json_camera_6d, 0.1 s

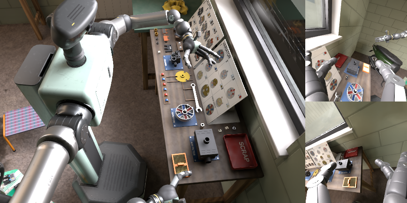R 144 324 888, 83 -7 55, 22 95 -22, 98, tips 0 -60 145, 23 103 129, 0 56 147, -23 103 129. L 230 -185 1198, 30 86 -40, -92 17 -34, 98, tips 0 60 146, 23 -102 129, 0 -56 147, -23 -102 129. Base. Camera 1231, 0 -58 -82
{"right": {"position": [0.144, 0.324, 0.888], "rotation": [0.507, -0.305, -0.806, 0.224, 0.950, -0.218], "gripper": 0.098, "thumb": [0.000, -0.060, 0.145], "index": [0.023, 0.103, 0.129], "middle": [0.000, 0.056, 0.147], "ring": [-0.023, 0.103, 0.129]}, "left": {"position": [0.230, -0.185, 1.198], "rotation": [0.229, -0.478, -0.848, -0.924, 0.166, -0.343], "gripper": 0.098, "thumb": [0.000, 0.060, 0.146], "index": [0.023, -0.102, 0.129], "middle": [0.000, -0.056, 0.147], "ring": [-0.023, -0.102, 0.129]}, "base": [0.000, 0.000, 0.000]}

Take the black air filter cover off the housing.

{"right": {"position": [0.157, 0.327, 0.936], "rotation": [0.549, -0.302, -0.779, 0.162, 0.953, -0.255], "gripper": 0.083, "thumb": [0.000, -0.054, 0.145], "index": [0.023, 0.103, 0.129], "middle": [0.000, 0.045, 0.147], "ring": [-0.023, 0.103, 0.129]}, "left": {"position": [0.243, -0.146, 1.209], "rotation": [0.242, -0.444, -0.863, -0.888, 0.258, -0.381], "gripper": 0.083, "thumb": [0.000, 0.054, 0.145], "index": [0.023, -0.102, 0.129], "middle": [0.000, -0.045, 0.147], "ring": [-0.023, -0.102, 0.129]}, "base": [0.000, 0.000, 0.000]}
